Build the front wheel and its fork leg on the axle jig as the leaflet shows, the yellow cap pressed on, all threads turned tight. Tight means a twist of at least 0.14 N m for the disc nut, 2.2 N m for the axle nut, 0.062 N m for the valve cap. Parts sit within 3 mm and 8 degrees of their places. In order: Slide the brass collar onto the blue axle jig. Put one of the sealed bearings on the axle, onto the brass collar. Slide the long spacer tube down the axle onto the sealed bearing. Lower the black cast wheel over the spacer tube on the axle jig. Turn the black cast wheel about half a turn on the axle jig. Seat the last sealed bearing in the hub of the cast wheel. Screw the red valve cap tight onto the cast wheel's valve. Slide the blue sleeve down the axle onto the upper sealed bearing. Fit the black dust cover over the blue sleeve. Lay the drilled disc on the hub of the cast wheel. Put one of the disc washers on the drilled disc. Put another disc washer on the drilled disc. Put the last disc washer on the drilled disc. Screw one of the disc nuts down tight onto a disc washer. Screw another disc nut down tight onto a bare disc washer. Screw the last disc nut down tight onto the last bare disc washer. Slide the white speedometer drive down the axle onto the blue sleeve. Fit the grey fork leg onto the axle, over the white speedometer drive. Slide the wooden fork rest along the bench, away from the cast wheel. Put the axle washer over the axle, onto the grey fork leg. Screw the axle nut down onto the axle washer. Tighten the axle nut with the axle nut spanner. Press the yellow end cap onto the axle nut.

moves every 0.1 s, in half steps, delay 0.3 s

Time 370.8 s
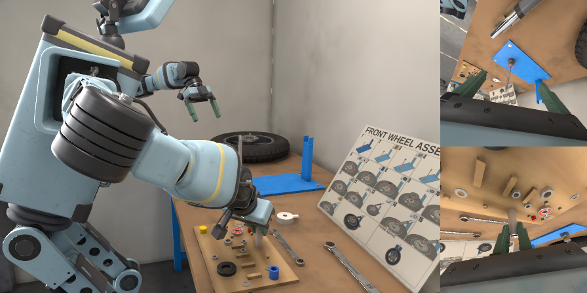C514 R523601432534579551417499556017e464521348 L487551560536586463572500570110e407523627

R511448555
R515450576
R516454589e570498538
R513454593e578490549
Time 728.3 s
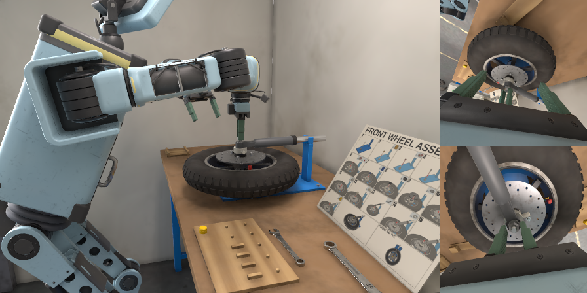C514 R516564529499600499518500402028e505503453 L486550559536586463572500569110e407516628

R502500499500440500500
R500500500500480500500
hold
R500500500500500500472
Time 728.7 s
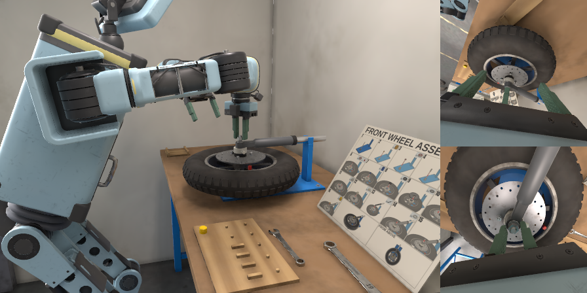C514 R516564529500600499580499440028e505505453 L486550559536586463572500569110e407516628

hold
hold
hold
R500500500500508500500
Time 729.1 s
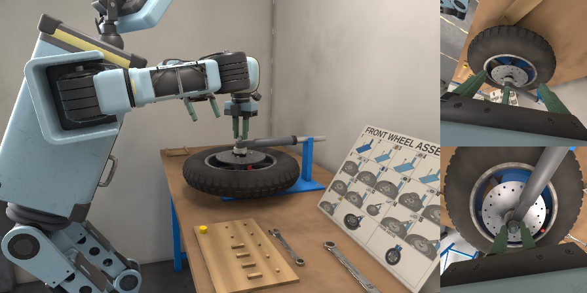C514 R516564529500600499582500443019e505505453 L486550559536586463572500569110e407516628

R500500500500546500500
R500500500500584500500e499492503
R500500500500602500500
R500500500500604500500e498486501
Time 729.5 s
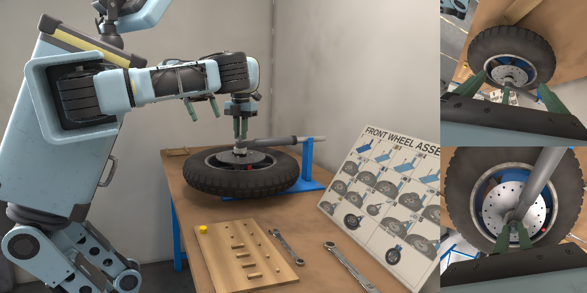C514 R516564529500600499578500437018e505505453 L486550559536586463572500569110e407516628

R500500500500604500500
R498500501500606500500
R498500501498606501500e496488502
R499500503498606501500
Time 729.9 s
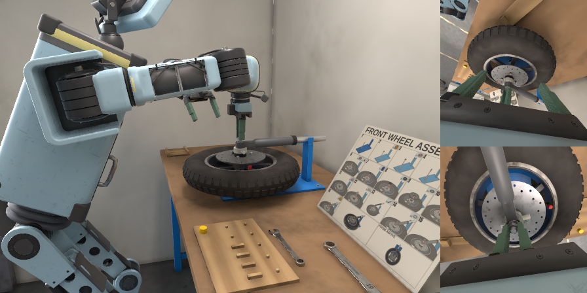C514 R516564529500600499512499401018e505503453 L486550559536586463572500569110e407515628

R499500503500606500500e497490504
R499500503500604500500
R499500503500604500500e496488502
R499500503500606500500e495482503
